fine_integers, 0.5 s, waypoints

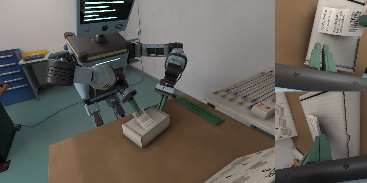R 471 -23 125, 71 6 -70, -70 -6 -71, 0. L 550 70 131, 5 -52 -85, -100 -9 -1, 6. Base. Camera 1008 -389 575, -72 51 -46, 61 79 -9
47083,-2265,12544,-18209,16677,-6994,14,55028,7023,13082,20066,-18327,5724,550,0,0,0

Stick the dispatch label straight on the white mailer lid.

46550,-2362,10645,-18217,16682,-6994,0,54875,4816,12578,20060,-18332,5726,775,3,-2,-2
